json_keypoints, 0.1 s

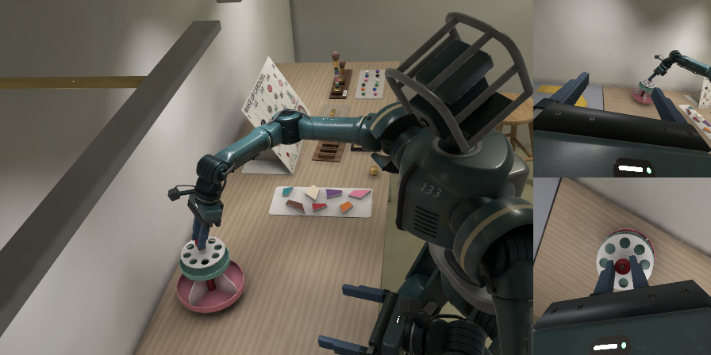R 601 -254 203, 36 8 -93, 21 -98 0, 27. L 410 262 394, 75 -66 -7, -66 -75 0, 110. Base. Camera 619 872 1171, -16 -79 -59, -95 28 -12
{"right": {"points": [558.3, -262.9, 314.5, 596.5, -231.0, 202.8, 606.1, -276.6, 202.8]}, "left": {"points": [320.8, 341.7, 402.0, 367.0, 213.6, 393.5, 453.5, 310.7, 393.7]}, "base": [0.0, 0.0, 0.000]}

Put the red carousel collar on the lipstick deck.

{"right": {"points": [558.3, -262.9, 304.4, 599.1, -243.6, 192.8, 603.5, -264.1, 192.8]}}
